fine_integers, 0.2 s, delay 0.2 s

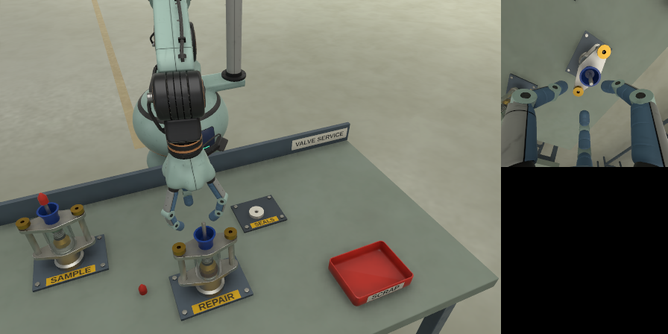R 595 -134 1045, 0 0 -100, 100 -2 0, 59, tips 0 -37 147, 33 18 147, -32 19 147. Base. Camera 1126 -243 1566, -73 31 -61, 40 92 0
59475,-13445,104470,22366,22003,2,5865,0,-3728,14653,3253,1840,14672,-3238,1856,14672,0,0,0

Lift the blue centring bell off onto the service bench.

60047,-11971,99165,22365,22019,74,5654,0,-3486,14652,3016,1741,14669,-3001,1705,14669,3,0,-1
